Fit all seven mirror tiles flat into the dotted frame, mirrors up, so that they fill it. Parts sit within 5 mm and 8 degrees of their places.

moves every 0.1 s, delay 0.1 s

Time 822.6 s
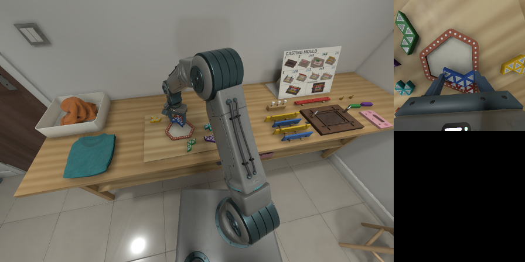C552 R469654384501600499405501531071e508544324

R500512501
R500507502
R500503502
R500502500
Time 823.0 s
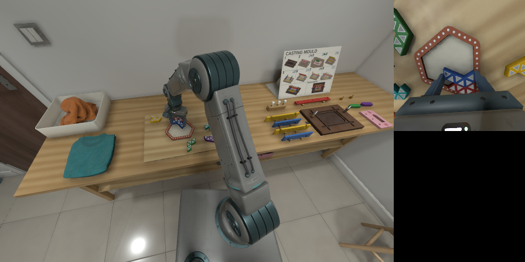C552 R469658384501600499405501531071e507546326

hold
R500500500
hold
R500500500500501500500
hold
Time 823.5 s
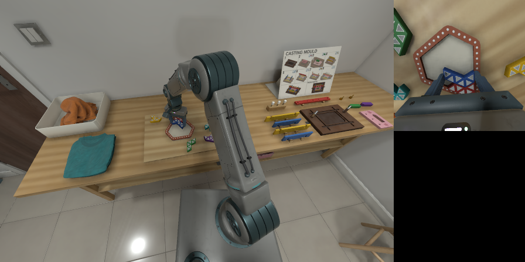C552 R469659384501600499405501531071e507546326

hold
R501500500500500500510
R501500500500500500505
hold
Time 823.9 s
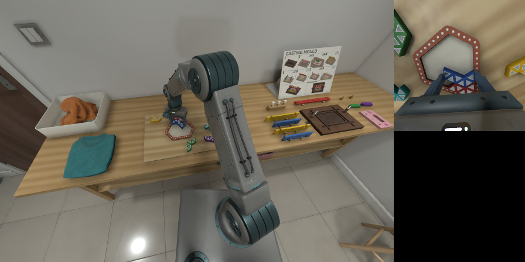C552 R469659384501600499405501532081e507546326

hold
R500498500
R500488500
R497479501500502500500
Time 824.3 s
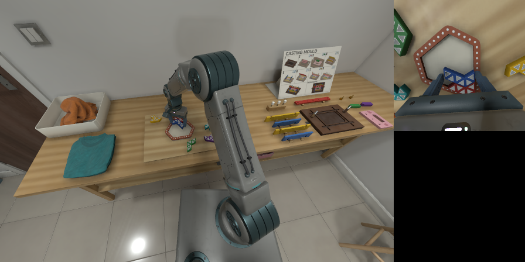C552 R469658384501600499405501532076e507546326

R487478504500510500500
R473485508500521500486
R457492512500533500500
R445496516500543500500
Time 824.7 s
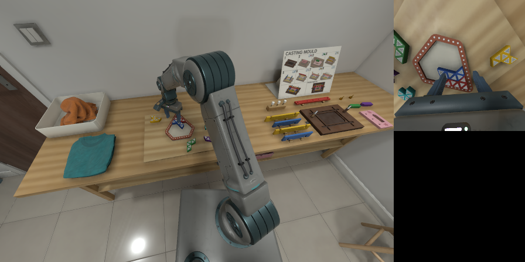C552 R463651386500600499412501547064e504546324

R439500517501547500500
R441504517501547500500
R452509513501538500500
R466513510500527500500
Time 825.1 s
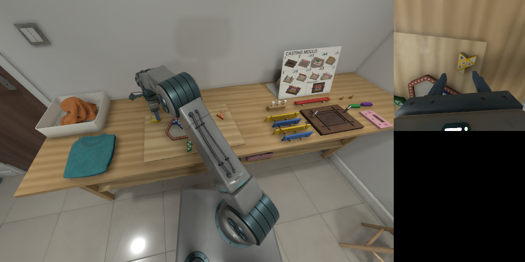C552 R436651394501600499467501594062e486560326

R483511506500515501500
R495508502501505501500
R500504500
hold
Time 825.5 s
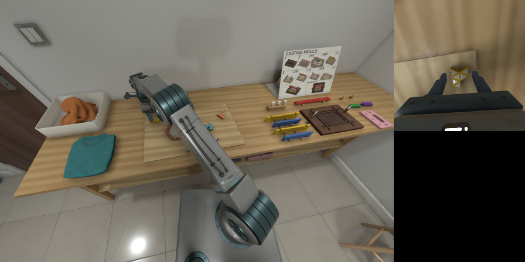C552 R429655396501600499486501599062e479570329

hold
hold
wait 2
R501504500
R501508500
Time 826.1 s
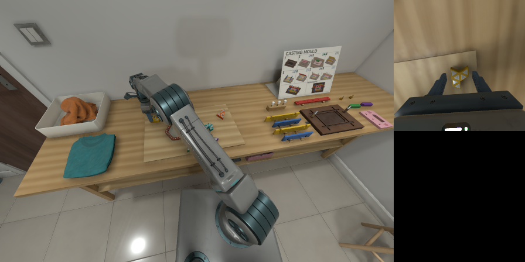C552 R429655396501600499485501599062e479570328

R500511500
R500511500499501500496
R500507500
R500502501500500501500
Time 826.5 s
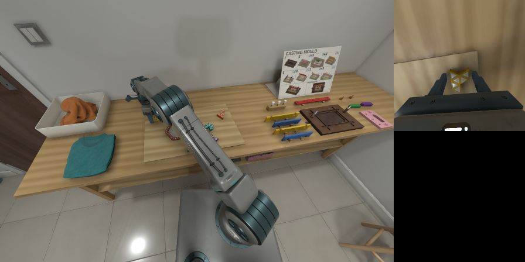C552 R429660396501600499486501599058e478572329

R500500500
hold
hold
R500500500500500500486
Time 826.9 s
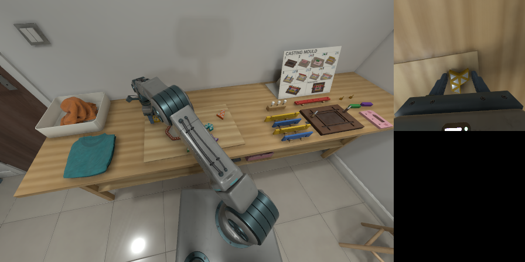C552 R429660396500600499486501599058e479572330

hold
hold
R500500500500500500495
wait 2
R501487500
